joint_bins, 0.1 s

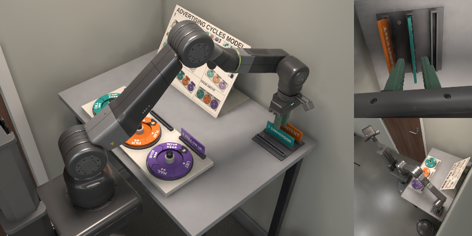R joints 14 59 48 0 73 76, 698 -222 85, 0 0 -100, -100 0 0, 26. Torso joints 468. Base. Camera -210 -767 1040, 46 57 -68, 77 -63 0

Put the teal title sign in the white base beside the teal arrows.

128 130 129 128 125 128 60 128 128 128 128
